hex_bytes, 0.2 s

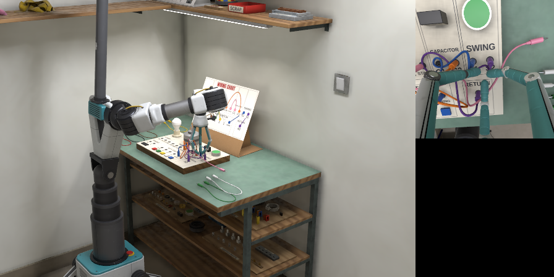R -38 1038 2669, 0 100 0, 4 0 -100, 14, tips 0 -15 199, 8 6 197, -13 7 199. Base. Camera 1935, 0 34 94, 100 0 0

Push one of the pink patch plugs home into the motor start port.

803804811800800800EDC80082C7FE7D67DE7FB8227E57FA800800800
